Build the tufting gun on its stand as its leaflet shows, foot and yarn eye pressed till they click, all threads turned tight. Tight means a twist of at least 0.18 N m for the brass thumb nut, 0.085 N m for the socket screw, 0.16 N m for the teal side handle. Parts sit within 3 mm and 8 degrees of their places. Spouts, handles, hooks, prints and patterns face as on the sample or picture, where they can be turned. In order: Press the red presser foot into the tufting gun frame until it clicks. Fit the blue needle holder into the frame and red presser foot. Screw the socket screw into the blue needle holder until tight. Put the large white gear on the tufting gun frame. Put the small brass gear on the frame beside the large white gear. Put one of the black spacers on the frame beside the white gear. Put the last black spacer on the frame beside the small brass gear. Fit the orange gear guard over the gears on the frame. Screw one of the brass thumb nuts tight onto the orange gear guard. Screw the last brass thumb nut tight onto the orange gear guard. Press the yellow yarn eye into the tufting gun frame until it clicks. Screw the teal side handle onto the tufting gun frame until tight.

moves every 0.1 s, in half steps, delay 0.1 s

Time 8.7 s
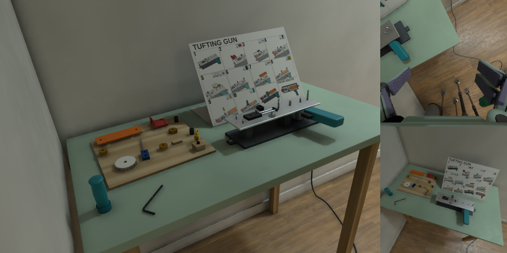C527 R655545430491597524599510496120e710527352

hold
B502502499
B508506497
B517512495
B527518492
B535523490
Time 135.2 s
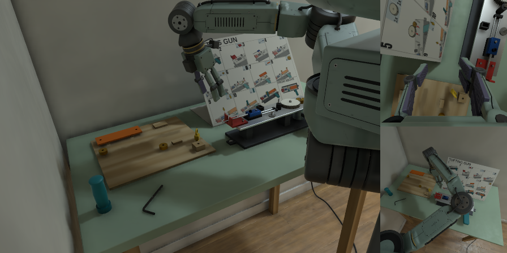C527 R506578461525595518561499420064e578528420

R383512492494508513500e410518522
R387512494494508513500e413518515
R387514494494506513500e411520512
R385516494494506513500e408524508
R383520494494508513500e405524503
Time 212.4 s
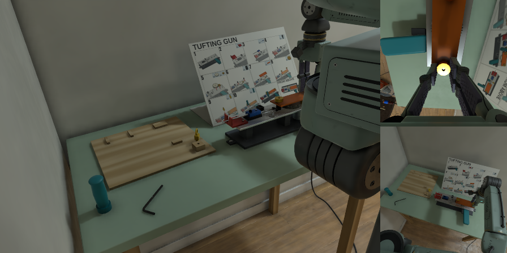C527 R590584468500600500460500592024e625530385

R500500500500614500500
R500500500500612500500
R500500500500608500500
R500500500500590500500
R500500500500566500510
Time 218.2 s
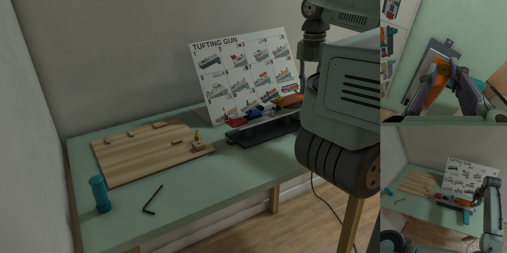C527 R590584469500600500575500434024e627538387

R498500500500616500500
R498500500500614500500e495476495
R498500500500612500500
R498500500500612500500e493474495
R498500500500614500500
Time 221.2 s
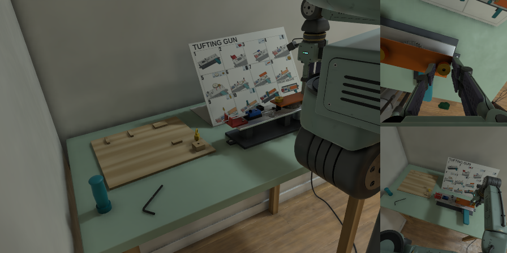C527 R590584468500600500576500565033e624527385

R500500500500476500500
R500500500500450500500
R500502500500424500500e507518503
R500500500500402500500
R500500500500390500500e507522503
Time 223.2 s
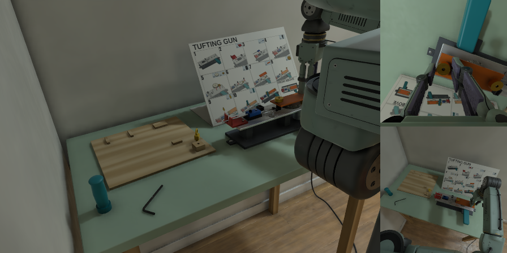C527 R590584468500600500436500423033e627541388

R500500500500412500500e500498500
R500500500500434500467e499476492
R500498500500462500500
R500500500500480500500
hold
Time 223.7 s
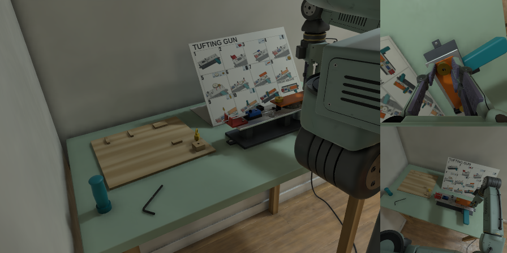C527 R590584468500600500502500400029e627540388

hold
R498500500500500500500
hold
hold
hold
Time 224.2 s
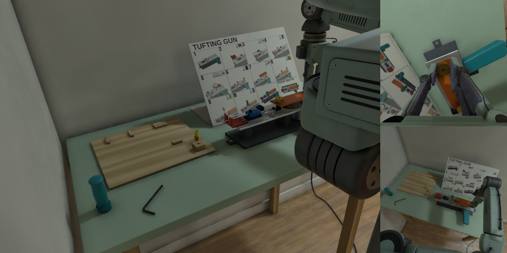C527 R590584468500600500505500400024e627540388

R500500500500524500500e500492498
R500500500500554500500
R500500500500584500500e497484496
R498500500500606500500
R498500500500618500500e497478492
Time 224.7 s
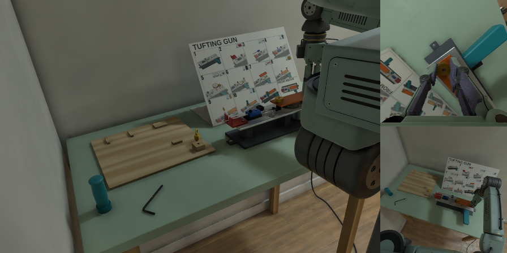C527 R591584468500600500471500404024e627538387

R498500500500622500500
R498500500500618500500e495474493
R498500500500618500500
R498502500500618500500e494472491
R498502500500620500500
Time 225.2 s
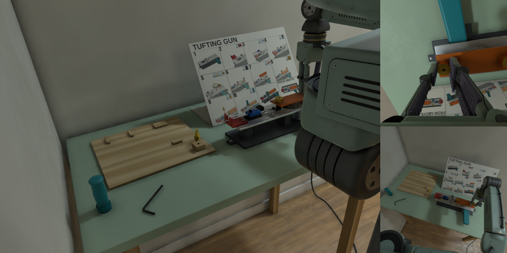C527 R591584468500600500402500481024e626532386

R498502500500622500500e500496498
R498502500500614500500
R500502502500590500500
R500500502500564500500
R500500502500550500500
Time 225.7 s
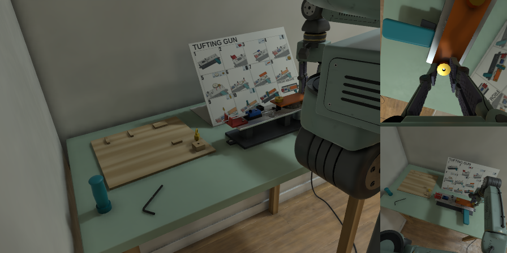C527 R590584468500600500431500572024e625529385

R498500500500546500500e504514501
R500500500502546500500
R500500500500548500500
R500500502500546500500
R500500502500546500500
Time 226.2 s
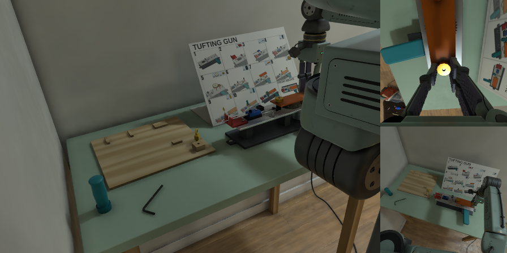C527 R590584468500600500469500595024e625530385

R500500500500548500500
R500500500500546500500
R500500500500528500500e502504500
R500500500500512500500
hold
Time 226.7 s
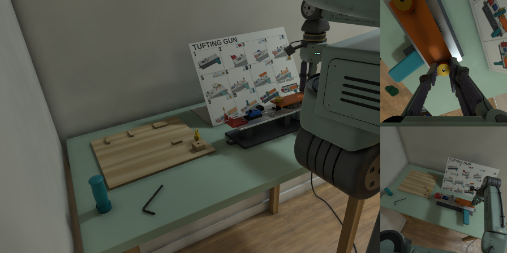C527 R590584468500600500505500600024e625529385

hold
R502500500500502500510
hold
hold
hold
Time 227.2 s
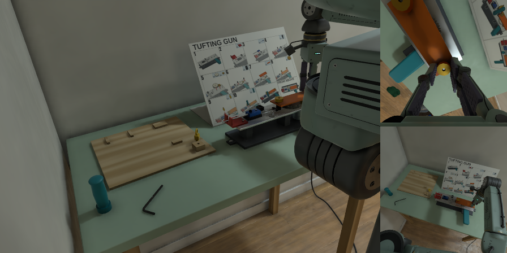C527 R590584468500600500506500600032e625530385

R498498500
R498486500
R496470499500498500500
R479458494500490500500
R455454486500482500492
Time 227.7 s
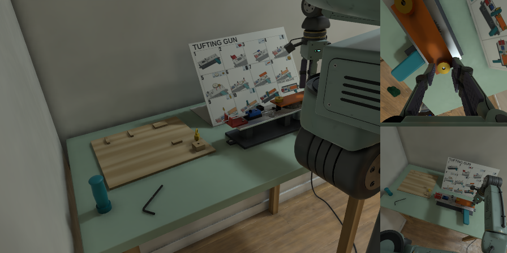C527 R590581468500600500506500600034e625528385

R427460478500472500500
R406468472500462500500e488504522
R395478470500458500500e483510531
R395486468500458500500e479504532
R392492466498458500500e473498533
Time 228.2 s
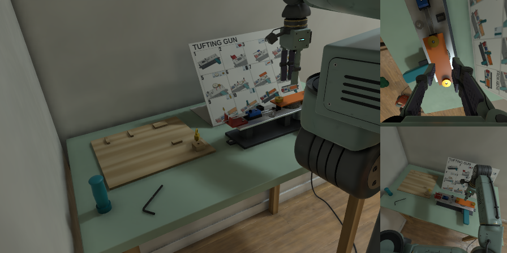C527 R571571462500600501479499598033e621527389

R393496468498458500500e468496536
R391500469500456500500e463498541
R393504468500456500500e459500544
R390510467500456502500e455504546
R390514467498458502500e451506547
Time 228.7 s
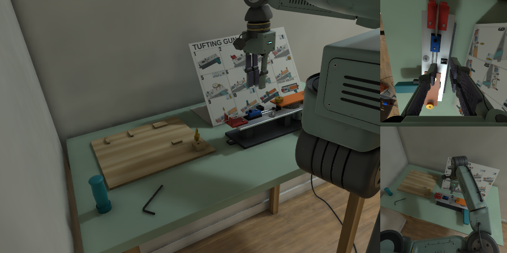C527 R542571453501600501443500582026e612526399

R395518468498458500500e448508548
R397522469500458500500e442510549
R397530469500460502500e439512547
R401538471500462502500e439516543
R408548472500464502500e438520541
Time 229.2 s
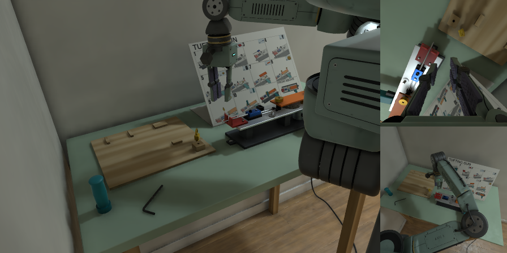C527 R514576445500600500416500555026e597528412

R421556477500468500500
R444554483500478500500
R466550490500486502500
R485536495500492502500
R493526497
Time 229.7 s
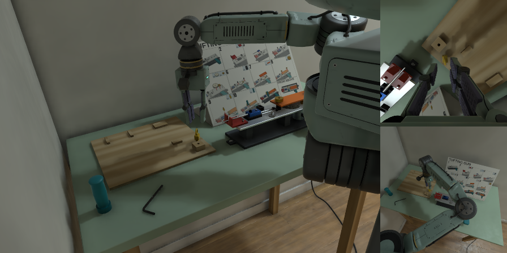C527 R496589439501600500405500533026e584534420

R496516501
R498512500
hold
hold
hold
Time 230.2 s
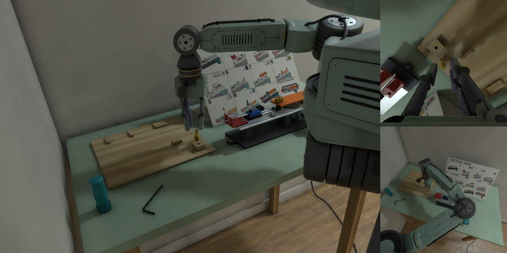C527 R495594439500600500405500531026e584537421

R504510501500496500500
R505522503500492500500
R505534503
R502536502500496500500e506512501
R500532500
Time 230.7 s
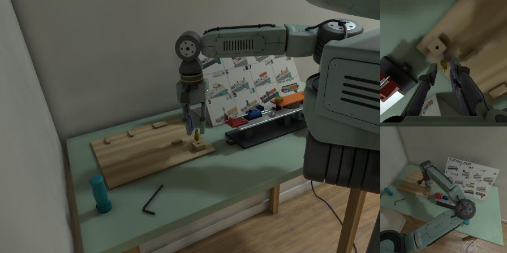C527 R496599439500600500404500528026e585539422

R500524500
R500512500
hold
R500500500
R500500500500500500474
R500502500
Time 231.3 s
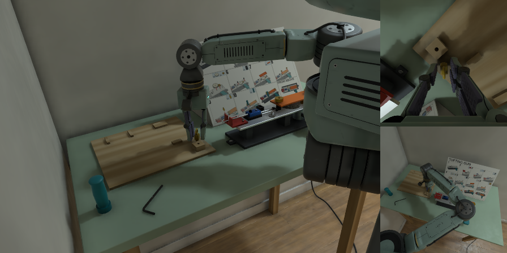C527 R496603439500600500404500527026e585541422

hold
hold
hold
hold
hold
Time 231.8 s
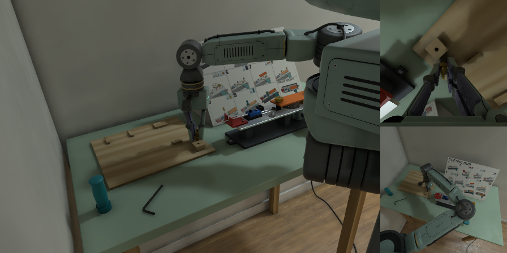C527 R496603439500600500404500527013e585541422

hold
hold
hold
hold
hold
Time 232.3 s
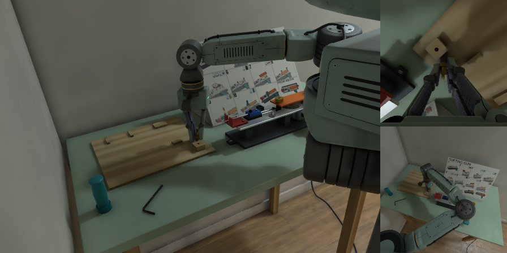C527 R496603439500600500404500527013e585541422

R500482500
R502462502
R517436505500494500500
R534422510500488500500e521468482
R556422518500478498500e538470475
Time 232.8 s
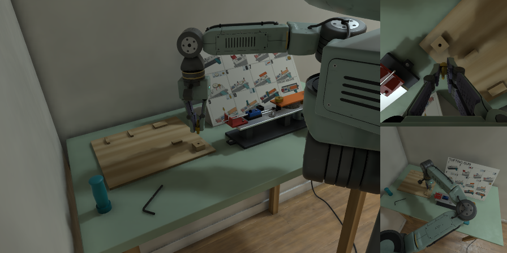C527 R498594440500600500403500524013e586538421

R573430524500470498500e547476469
R586444529500466498500
R593460530499464496500
R599474531499462496500
R603484532499460496500e557508464
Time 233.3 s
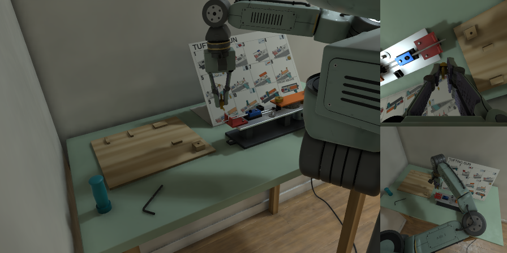C527 R519579447501600500400501496013e599534413

R603494532499460496500e556486451
R597502532501460496500e551490454
R580512526502468498500e541506466
R560516520500476498500
R539518513500484498500
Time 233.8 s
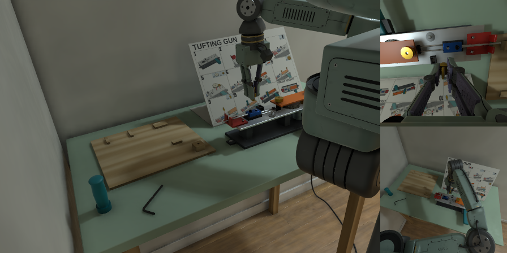C527 R543579455503600501407503464013e613535403

R526518508502488498500
R515516505
R507512503500498500500
R502510502
R502508500
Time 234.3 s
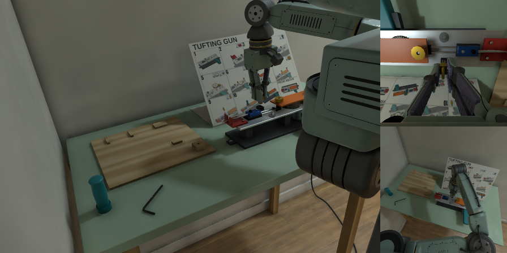C527 R548582457503600502410504457013e616539401

R500504500
hold
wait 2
R500502500
R500504500502500500500
R500508500
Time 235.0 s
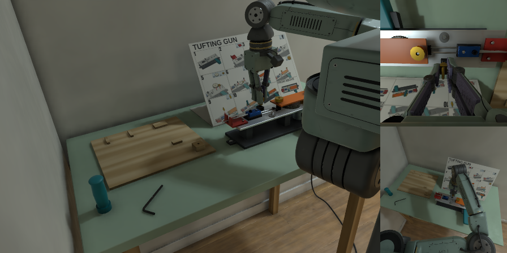C527 R548583457503600502410504457013e616539401

R500510500
R500510498
R500510498
R500510500
R500510500
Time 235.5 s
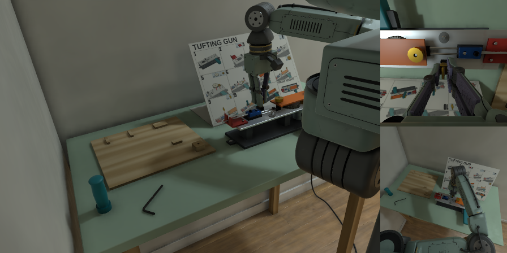C527 R548586456504600503410504457013e617541401

R500510500
R500510500
R500510500
R500514500
R500518500e500502500
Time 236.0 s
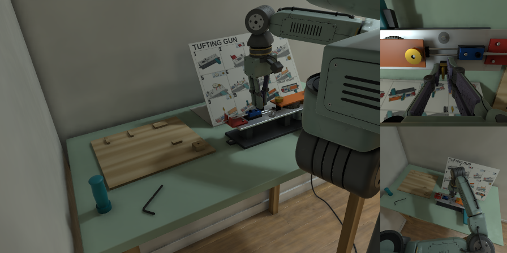C527 R548587456503600503410504457013e617542401

R500522500e504504497
R500524500
R500530500
hold
R500532500
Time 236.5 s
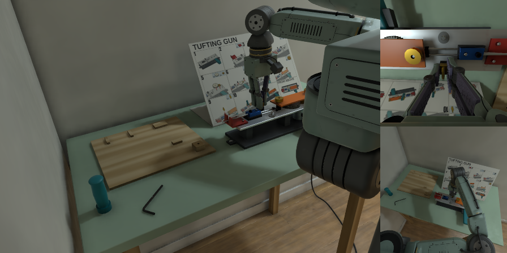C527 R548588457503600503410504457013e617541401

hold
hold
R500520500
R500510500
R500504500
R500500500
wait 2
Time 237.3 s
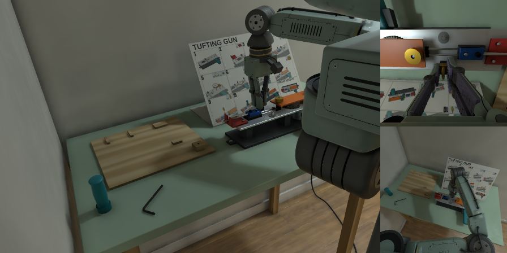C527 R548588457503600503410504457013e617542401

R500498500
hold
hold
R500496500500500500510
R500496500500500500509
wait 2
R500492500
